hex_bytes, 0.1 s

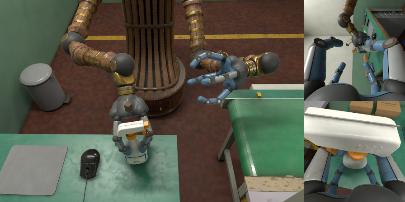R -79 684 343, 12 64 -76, -78 53 32, 74, tips 0 -33 177, 32 0 178, 0 61 177, -58 -1 177. L 146 571 537, -95 -1 -32, -23 71 67, 100, tips 0 60 179, 60 0 179, 0 -60 179, -60 0 179. Camera 801, -2 78 62, 100 3 0

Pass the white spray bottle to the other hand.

7FE8118227B982F834B198008008008008008008008008008008008008008008008008008007CB800800800800800800800800800800800800
